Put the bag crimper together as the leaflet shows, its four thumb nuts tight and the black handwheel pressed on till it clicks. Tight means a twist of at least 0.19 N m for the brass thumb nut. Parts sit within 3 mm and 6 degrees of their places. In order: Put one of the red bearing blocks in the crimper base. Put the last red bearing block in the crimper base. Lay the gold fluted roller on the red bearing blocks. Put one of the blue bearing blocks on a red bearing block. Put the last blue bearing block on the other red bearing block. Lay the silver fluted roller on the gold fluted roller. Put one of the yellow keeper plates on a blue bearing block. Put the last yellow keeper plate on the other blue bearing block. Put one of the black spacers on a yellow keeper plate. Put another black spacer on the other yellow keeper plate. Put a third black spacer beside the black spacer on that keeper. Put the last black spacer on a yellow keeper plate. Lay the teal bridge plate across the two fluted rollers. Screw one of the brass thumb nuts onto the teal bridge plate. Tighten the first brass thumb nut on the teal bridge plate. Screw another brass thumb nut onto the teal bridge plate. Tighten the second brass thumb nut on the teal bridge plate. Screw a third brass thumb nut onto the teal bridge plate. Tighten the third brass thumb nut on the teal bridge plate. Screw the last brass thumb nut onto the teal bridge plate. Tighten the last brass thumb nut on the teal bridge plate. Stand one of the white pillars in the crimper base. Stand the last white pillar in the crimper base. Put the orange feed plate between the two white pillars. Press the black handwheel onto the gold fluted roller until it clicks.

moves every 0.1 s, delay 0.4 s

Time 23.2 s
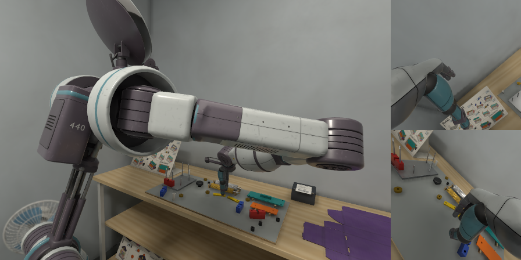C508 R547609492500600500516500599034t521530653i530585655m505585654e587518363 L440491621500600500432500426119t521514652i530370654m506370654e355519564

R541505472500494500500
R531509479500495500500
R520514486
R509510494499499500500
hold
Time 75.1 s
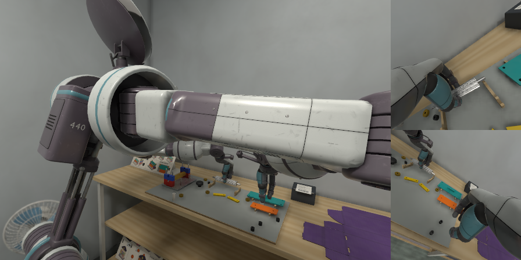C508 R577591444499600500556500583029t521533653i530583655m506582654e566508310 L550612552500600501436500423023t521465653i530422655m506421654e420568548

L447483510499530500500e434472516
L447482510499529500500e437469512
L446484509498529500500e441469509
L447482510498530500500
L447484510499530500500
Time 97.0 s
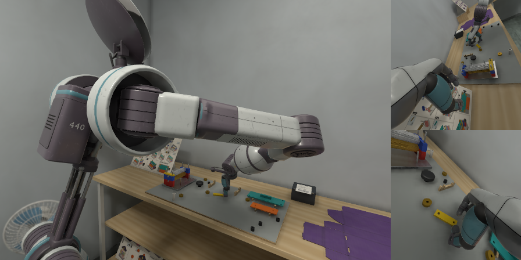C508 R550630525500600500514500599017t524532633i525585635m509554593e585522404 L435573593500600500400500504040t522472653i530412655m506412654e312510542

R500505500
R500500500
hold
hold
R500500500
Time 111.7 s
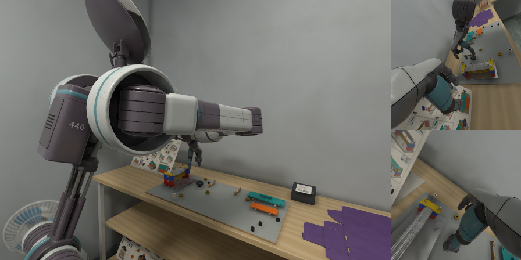C508 R504601567500600491553508584079t524491653i522628653m509554593e557516459 L435573593500600500400500504040t522472653i530412655m506412654e312510542

R505492493t500507501i500499500
R511486484t500510501i500496501
R520490471501500500500t500512501i500493502
R527502459501500501500t500511501i500491502
R531508454501501501500t500511500i500489501
R532508454t500511500i500489500
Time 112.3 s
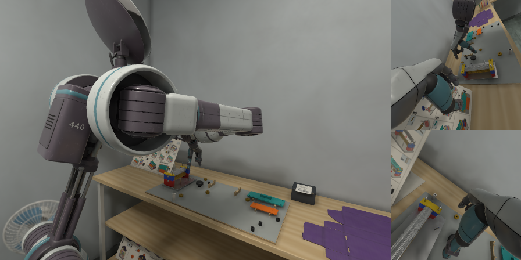C508 R506599565500600491553508584081t522490652i522628653m509554593e560514456 L435573594500600500400500504040t522472653i530412655m506412654e312510542

R530508455500500500500t500512500i500490500
R530509455500500500500t500512500i500491500
R530509455t500512500i500490500
R531508455501500500500t500510500i500490500
R531508454t500509500i500490500
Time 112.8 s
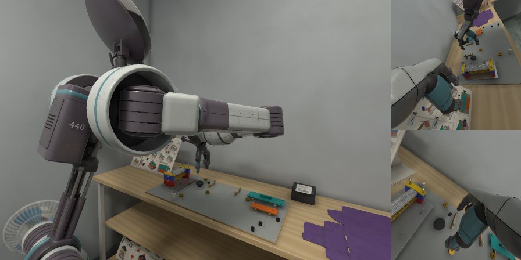C508 R520600544499600493554506584055t522508653i522613655m509554593e575514433 L435573593500600500400500504040t522472653i530412655m506412654e312510541

R531509454500501501500t500508500i500490500
R531509455500501501500t499508500i500489500
R530508455501500500500t500508500i501489500e508498445
R530508455501500500500t500503500e506497444
R531508455t501504499i501493499m500500499e503497444
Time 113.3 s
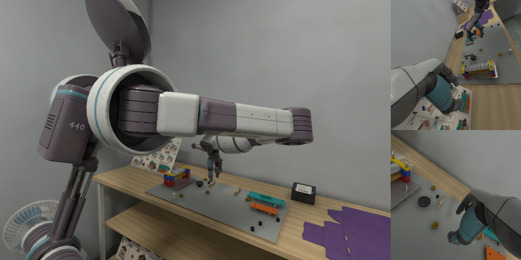C508 R536605520500600495554504584032t522524653i522598655m509554593e585515405 L435573593500600500400500504040t522472653i530412655m506412654e312510541

R531509455500501500500t500499500i500498500m500501500e500498443
R531508455501501500500t500502500i500497500e497498443
R530508455t500503499i500495499m500500499e495496443
R531509455501500500500t501513497i502486496m500500496
R532507456t500501500i500499500m500500501
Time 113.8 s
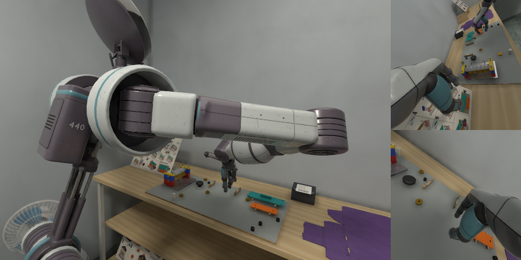C508 R553609497499600497554503584017t522532653i523584655m509554593e588514375 L435573593500600500400500504040t522472653i530412655m506412654e312510541

R530509455t500502500i500498500m500500501
R530509455501501500500t499494502i499507502m500500503
R529510457e484496455
R522514467e488498469
R514515481501500500500e494499486
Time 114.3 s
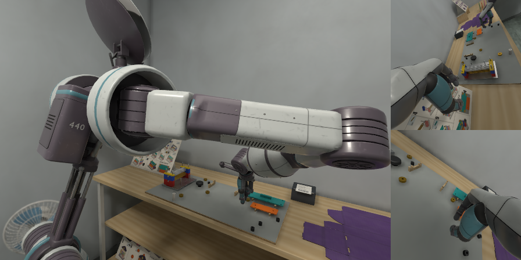C508 R569613473500600499555501584007t522538652i524577653m509554591e583513346 L435573593500600500400500504040t522472653i530412655m506412654e312510542

R506512492e498501496
Re499502499
hold
R500501499
hold
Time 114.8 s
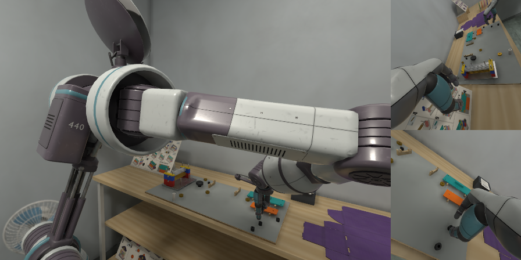C508 R581620457499600500555500583014t521534653i523582654m509555593e578513332 L435573593500600500400500504040t522472653i530412655m506412654e312510542

R500502500
R500504500
R499505500499500500500
R499505500
R500505500
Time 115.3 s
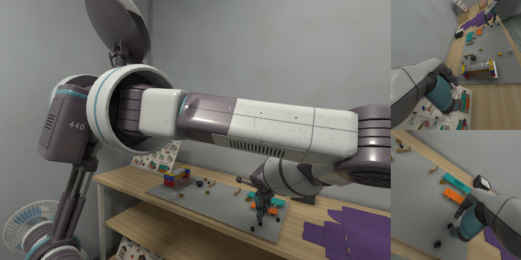C508 R581620456500600500555500583014t521534653i523582654m509555593e578513332 L435573593500600500400500504040t522472653i530412655m506412654e312510542

R500505500
R500505500
R499505500
R500505500
R500505500
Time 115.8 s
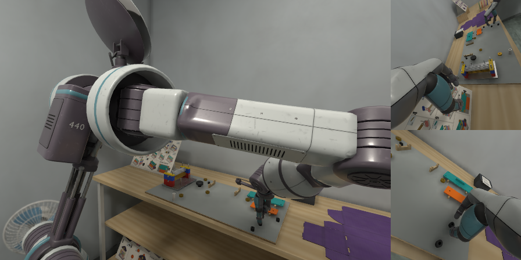C508 R581623456500600499555501583014t521534653i523582654m509555593e579514333 L435573593500600500400500504040t522472653i530412655m506412654e312510542

R500506500
R500506500
R500505500
R500505500
R500505500
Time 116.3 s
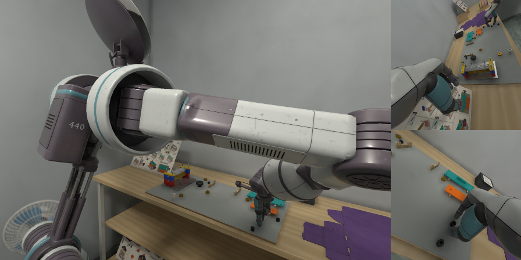C508 R581626456500600499555501583014t521534653i523582654m509555593e579515334 L435573593500600500400500504040t522472653i530412655m506412654e312510542

R500500499
hold
Ri500501501
hold
R500500500
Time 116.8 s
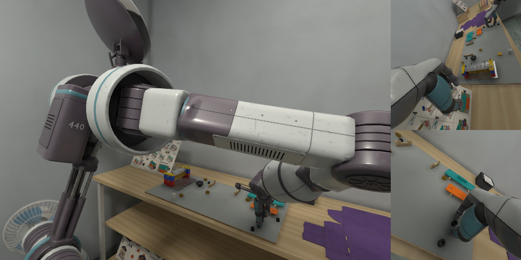C508 R581627457500600500555500583014t521534653i523581654m509555593e579516335 L435573593500600500400500504040t522472653i530412655m506412654e312510542

Ri499502500
Rt500504500i500496500
Rt500506500i500494500
hold
Rt500505500i501493500
R500501499t500505500i501493500
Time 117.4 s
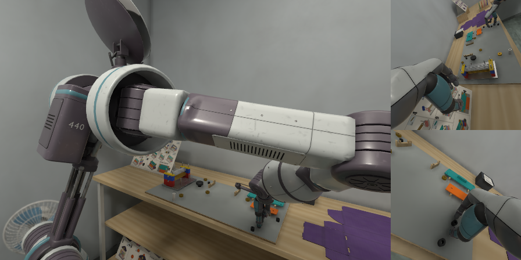C508 R581627456500600500555500583014t521533653i523582655m509555593e579516335 L435573593500600500400500504040t522472653i530412655m506412654e312510542

Ri501492499
Rt500505500i501491499
Rt500503499i501494498m500500499
Rt501507497i502491497m500500497
Rt501512496i502487495m500499496
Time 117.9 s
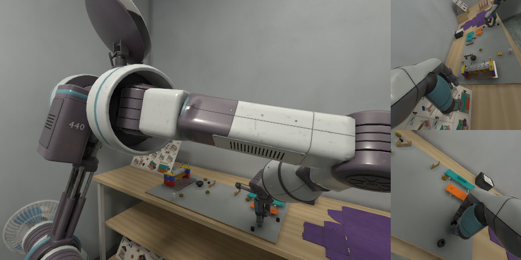C508 R581627457500600500555500583002t521541654i524574656m509555593e579516335 L435573593500600500400500504040t522472653i530412655m506412654e312510542

R497495502t502513496m500499496
R492485506m500500496
R482479515m500500496
R468481525m500500496
R460485532m500500496e512503533
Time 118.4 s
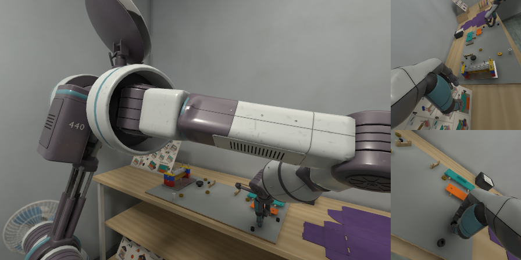C508 R581627456500600500555501583001t521542653i524572655m509554590e579516334 L435573593500600500400500504040t522472653i530412655m506412654e312510542

R457487535e513503540
R457488534m500500496e512505543
R457488534e511506545
R458489533m500500497e510506548
R458487534m500501498
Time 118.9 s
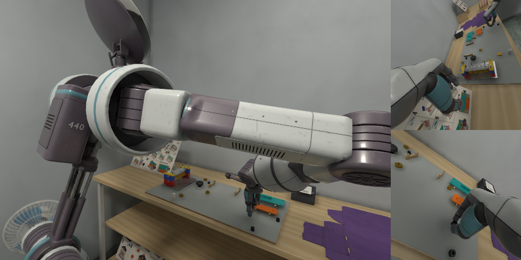C508 R567618467500600500555500583001t521542653i524572655m509554584e583516346 L435573593500600500400500504040t522472653i530412655m506412654e312510542

R458488534
R457488534
R457489533e500504557
R457488533500499500500e498503558
R458487534e495503559
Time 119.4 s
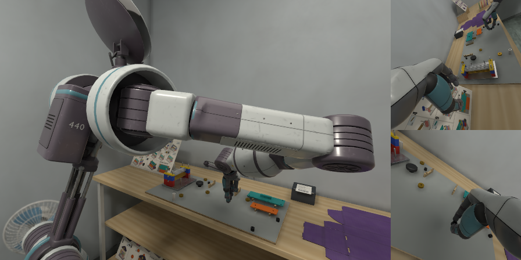C508 R544612485500600500556500583001t521542653i524572655m509555580e587520372 L435573593500600500400500504040t522472653i530412655m506412654e312510542

R458489533e491505559
R458487534e488503559
R457488534e485503558
R458489534e482504557
R458487534e479502555
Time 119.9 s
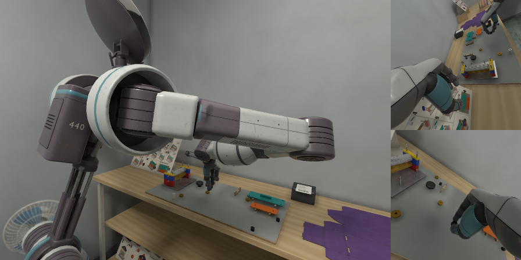C508 R522606502500600499555501583001t521542653i524572655m509555579e585522402 L435574593499600500400499504040t522472653i530412655m506412654e312510542

R458488533e477501554
R457488533
R458489534
R458487534
R458487534
